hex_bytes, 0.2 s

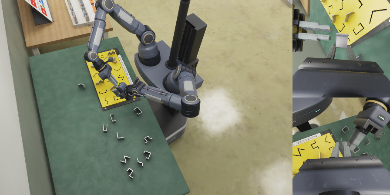R -117 1277 926, 63 70 -34, -9 -36 -93, 13. L -109 1307 872, -62 71 34, 63 70 -34, 33. Base. Camera 1457, 5 84 54, 100 -6 0

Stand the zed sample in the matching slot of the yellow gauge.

8018018B1800800800E1B800800800800800800FFF800800800
